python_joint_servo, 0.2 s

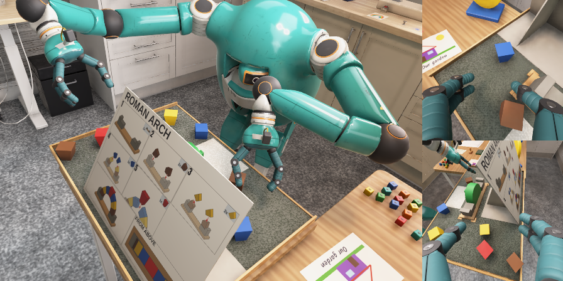R joints 94 62 -32 67 115 -94 32, 612 -189 235, 0 72 -69, 100 0 0, 93, tips 0 -55 145, 12 54 147, -12 54 147. L joints 81 67 -50 138 -133 113 16, 481 244 87, 53 31 -79, 50 -86 0, 63, tips 0 41 145, 12 -40 146, -12 -40 146. Torso joints 377. Base. Camera 995 424 648, -65 -41 -64, -58 81 8
right.servo_j([1.648, 1.075, -0.557, 1.174, 1.999, -1.638, 0.563])
right.gripper.move(0.093)
right.move_thumb(0.000, -0.055, 0.145)
right.move_index(0.012, 0.054, 0.147)
right.move_middle(-0.012, 0.054, 0.147)
left.servo_j([1.408, 1.162, -0.868, 2.400, -2.316, 1.978, 0.285])
left.gripper.move(0.063)
left.move_thumb(0.000, 0.041, 0.145)
left.move_index(0.012, -0.040, 0.146)
left.move_middle(-0.012, -0.040, 0.146)
torso.move(0.377)
base.move(0.000, 0.000, 0.000)

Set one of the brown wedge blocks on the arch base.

right.servo_j([1.646, 1.074, -0.558, 1.173, 1.999, -1.637, 0.562])
right.move_thumb(0.000, -0.056, 0.145)
right.move_index(0.012, 0.055, 0.147)
right.move_middle(-0.012, 0.055, 0.147)
left.servo_j([1.532, 1.209, -0.877, 2.379, -2.055, 1.882, 0.248])
left.gripper.move(0.064)
